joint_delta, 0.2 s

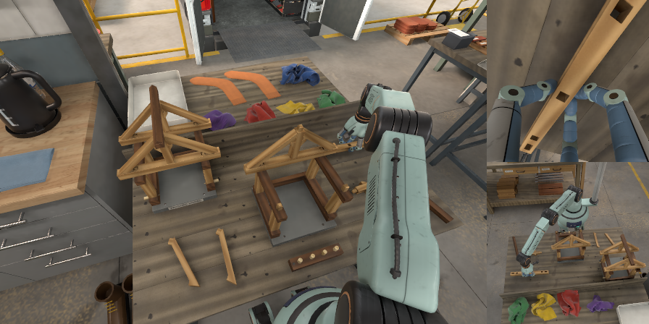R joints 38 70 41 5 63 -36, 523 -432 805, -1 0 -100, 100 -7 -1, 19, tips 0 -24 146, 9 10 143, -9 10 143. Torso joints 283. Base. Head -17 53. Camera 43 188 1526, 58 -18 -80, -30 -96 0

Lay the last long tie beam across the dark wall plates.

R502469519500512500485t500520491i497487496m503487496 E500500
